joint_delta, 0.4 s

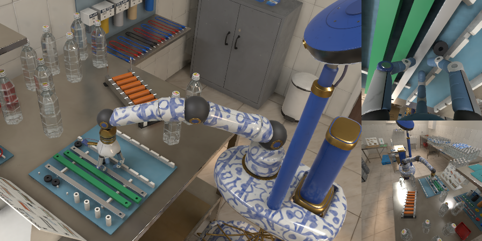R joints -45 61 -22 57 21 66 116, 563 353 41, 0 0 -100, -1 -100 0, 28, tips 0 -23 145, 19 11 145, -19 11 145. Torso joints 578. Base. Camera -161 1090 1200, 37 -65 -66, -82 -56 9

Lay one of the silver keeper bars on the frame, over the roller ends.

R502496500514500491493513t500493502i505503502m495503502 B500500500
